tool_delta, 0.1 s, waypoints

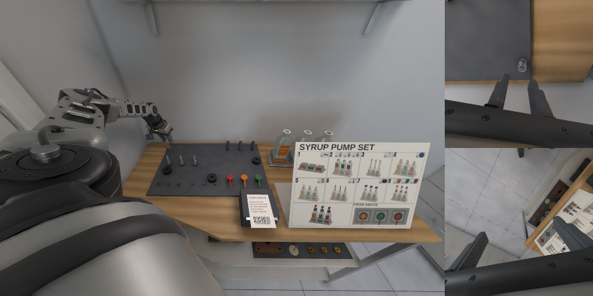R 434 115 -48, 0 100 0, -71 0 70, 110. L -294 474 642, 10 95 28, -95 0 32, 32. Base. Head 44 40. Camera 547, 0 64 77, 100 0 0

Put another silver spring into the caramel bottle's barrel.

R499500500 L500503502500500500500 B500500500 E499500
